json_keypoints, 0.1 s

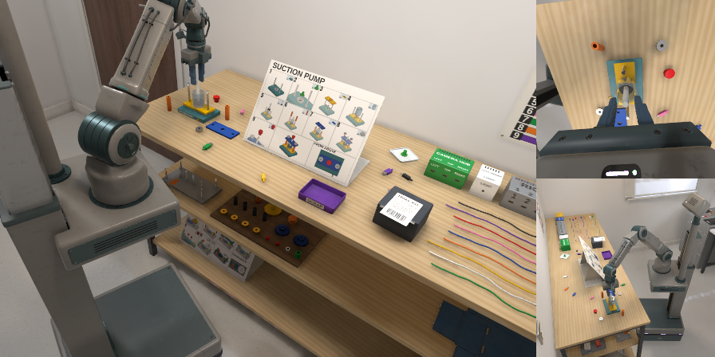R 491 389 144, -1 0 -100, 95 32 -1, 31. Base. Camera -116 -840 751, 49 61 -62, 81 -58 7
{"arm": {"points": [492.8, 389.1, 264.1, 467.3, 380.3, 144.5, 515.6, 396.8, 143.8]}, "base": [0.0, 0.0, 0.000]}

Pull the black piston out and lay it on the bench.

{"arm": {"points": [493.6, 388.7, 248.0, 468.2, 380.1, 128.2, 516.5, 396.6, 127.7]}}
